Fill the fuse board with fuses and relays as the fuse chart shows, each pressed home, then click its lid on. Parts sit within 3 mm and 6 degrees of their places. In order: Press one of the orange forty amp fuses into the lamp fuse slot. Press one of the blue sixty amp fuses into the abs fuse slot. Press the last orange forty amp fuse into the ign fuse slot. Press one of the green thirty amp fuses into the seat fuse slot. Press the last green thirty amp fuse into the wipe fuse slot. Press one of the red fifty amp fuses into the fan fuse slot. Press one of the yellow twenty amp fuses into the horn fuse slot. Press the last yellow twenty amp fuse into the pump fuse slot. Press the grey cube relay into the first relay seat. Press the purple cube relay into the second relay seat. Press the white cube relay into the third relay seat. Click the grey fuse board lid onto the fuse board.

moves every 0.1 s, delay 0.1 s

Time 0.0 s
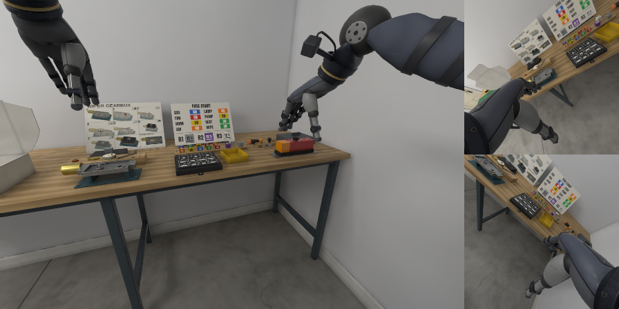C521 R542527363500600500456500590096t515488623i521606624m504606625r487607622l472604602e603511288 L428507340500600500544500410096t515512623i521394624m504394625r487393622l472396602e418506256 E474520

hold
E502510
E507535
E514566
E519589
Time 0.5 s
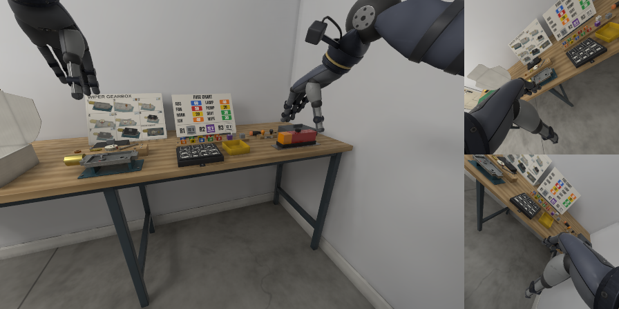C525 R544525362500600500458500591096t515488623i521606624m504606625r487607622l472604602e604509286 L430505341500600500542500409096t515512623i521394624m504394625r487393622l472396602e418504258 E475525

E519591
E515571
hold
hold
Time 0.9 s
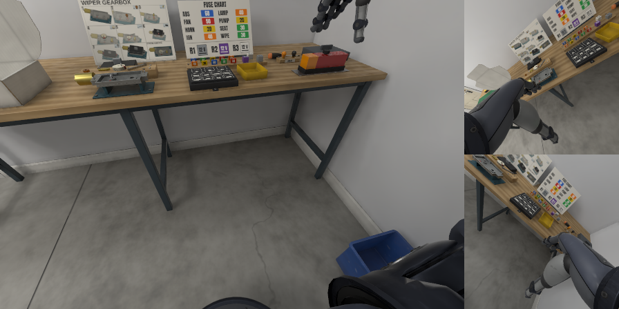C545 R554517361500600500465500594096t515488623i521606624m504606625r487607622l472604602e608501281 L439497349500600500535500406096t515512623i521394624m504394625r487393622l472396602e421496266 E479545

hold
hold
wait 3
R500499500 L500499500
R500495500e500495500 L500495500e500495500
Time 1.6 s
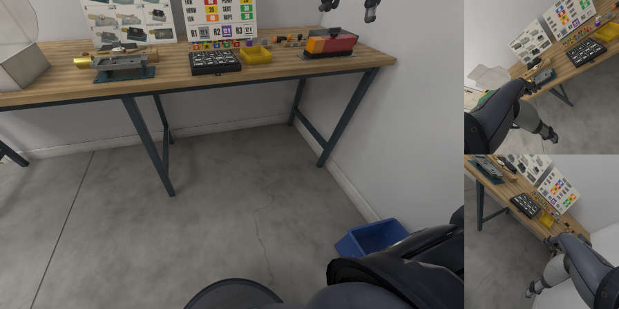C547 R555516361500600500465500594096t515488623i521606624m504606625r487607622l472604602e609500281 L440496350500600500535500406096t515512623i521394624m504394625r487393622l472396602e421495267 E480547

R500489500e500489500 L500489500e499489500
R500483499e500483500 L500483499e499483500
R500479499e499480500 L500479499e501480500
R500474500e498477500 L500474500e505478500
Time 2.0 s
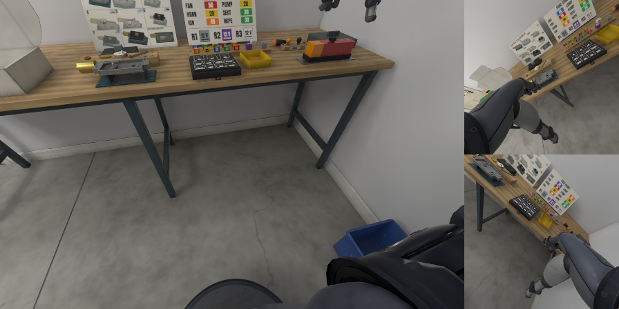C547 R555516361500600500465500594096t515488623i521606624m504606625r487607622l472604602e608501281 L440496350500600500535500406096t515512623i521394624m504394625r487393622l472396602e421496267 E480547

R500475500e498477500 L500475500e504477501
R500476500e499478500 L500476500e502478500
R499478500e500479500 L500478500e500479500
R499479500e500479500 L500479500e500479500
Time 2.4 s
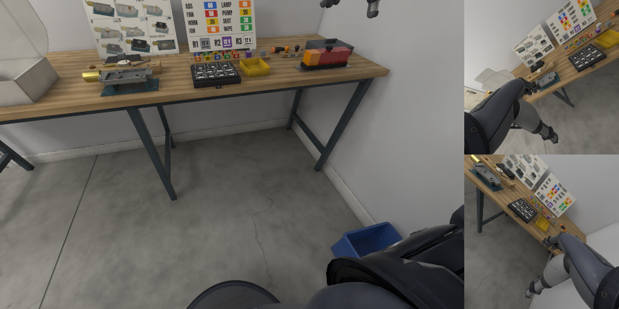C547 R555514361500600500465500594096t515488623i521606624m504606625r487607622l472604602e608501281 L440494350500600500535500406096t515512623i521394624m504394625r487393622l472396602e423496268 E480547

R500479500e500479500 L500480500e500479500
R500480500e500480500 L499480500e499479500
R500479499e500479500 L500479500e499479500
R500479499e500479500 L500479500e499479500
